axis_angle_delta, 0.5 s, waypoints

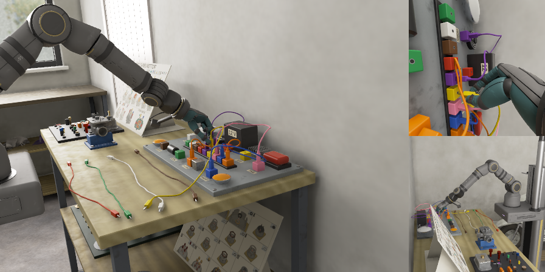R 655 3 72, 28 -49 -83, 91 42 6, 1, tips 13 29 105, 14 47 106, 5 37 53. Base. Camera 137 -942 378, 45 85 -26, 87 -48 -6

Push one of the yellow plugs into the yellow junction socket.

position: -2.5 -0.9 -0.2; rotation: 0.26 0.96 -0.11 0.9; gripper: 0.0; thumb: 0.1 0.7 -0.2; index: 0.1 -0.9 -0.3; middle: 0.0 0.0 0.1
base: 0.0 0.0 0.0
